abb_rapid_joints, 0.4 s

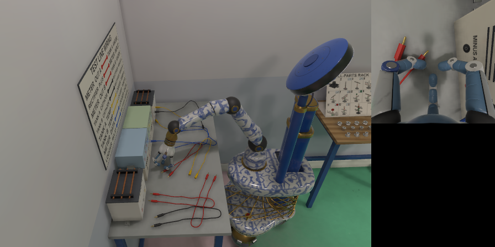R joints 2 26 19 83 0 49 53, 631 156 24, 34 23 -91, 76 -64 12, 25, tips 0 -24 135, 17 10 133, -16 9 132. Torso joints 289. Base. Camera 474 1165 1134, 1 -78 -63, -100 1 -3
MoveAbsJ [2.0,26.0,19.1,82.8,0.0,49.5,52.5], vmax, fine, tool0;
g_MoveTo 25.2;
Set_thumb [0.0,-23.7,134.9];
Set_index [16.6,9.8,132.5];
Set_middle [-16.4,9.4,132.4];
Set_torso [288.9];
Set_base [0.0,0.0,0.0];

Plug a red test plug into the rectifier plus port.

MoveAbsJ [3.7,14.5,19.1,98.8,0.1,36.5,51.5], vmax, fine, tool0;
g_MoveTo 23.0;
Set_thumb [0.0,-19.7,132.9];
Set_index [16.7,9.9,132.4];
Set_middle [-15.9,9.3,132.9];
Set_base [-0.1,-0.1,0.0];
